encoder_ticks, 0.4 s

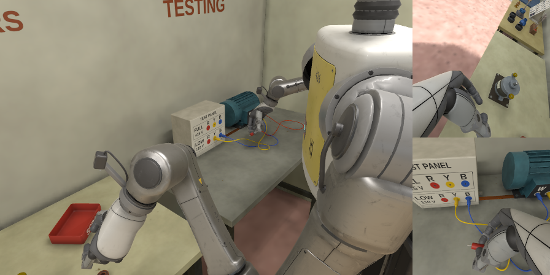R joints -53 62 24 118 70 -49 63, 264 -612 89, 10 58 -81, 55 -71 -44, 0, tips 18 39 122, 19 61 123, 7 48 68, -11 46 60. L joints 14 2 -23 133 -20 -115 133, 542 185 225, 72 -39 -57, 1 -82 58, 9, tips 17 -33 122, 18 -69 123, 7 -47 80, -11 -44 71. Torso joints 693. Base. Camera 216 548 649, 20 -87 -45, -98 -20 -4
1450,2749,2327,3386,2840,1490,2765,0,18,39,122,19,61,123,7,48,68,-11,46,60,2203,2071,1789,3561,1824,736,3565,9,17,-33,122,18,-69,123,7,-47,80,-11,-44,71,693,0,0,2048

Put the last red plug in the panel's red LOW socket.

1519,2627,2273,3480,2510,1402,3070,0,19,53,116,21,48,117,7,48,68,-11,46,61,2203,2071,1789,3560,1825,737,3565,10,17,-33,122,18,-69,123,7,-48,79,-11,-44,71,693,0,0,2048
